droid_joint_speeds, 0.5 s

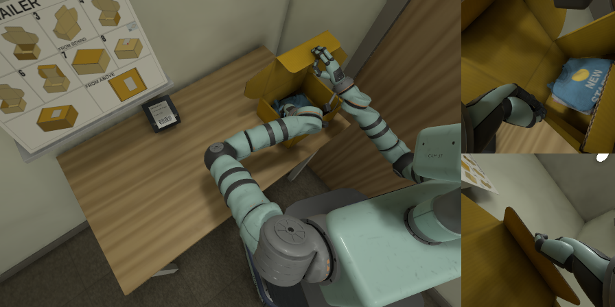R joints 27 24 -18 107 -28 -11 52, 591 -118 298, 91 31 -26, 19 24 95, 0, tips 41 72 62, 17 76 104, 3 73 106. L joints 66 26 -67 105 61 -112 118, 479 -9 131, 8 2 -100, -100 4 -8, 0, tips 12 -41 102, 18 -44 105, 3 -41 105. Torso joints 267. Base. Camera 66 353 897, 40 -14 -91, -28 -96 3

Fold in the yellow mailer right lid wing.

[0.11, 0.26, -0.22, 0.03, 0.23, -0.32, 0.23, 1.00, 0.000, 0.000, 0.000, 0.000, -0.004, 0.000, 0.000, 0.002, 0.000, 0.00, 0.00, 0.00, 0.00, 0.00, 0.00, 0.00, 1.00, 0.000, 0.000, 0.000, 0.000, 0.000, 0.000, 0.000, 0.000, 0.000, 0.000, 0.000, 0.000, 0.000]
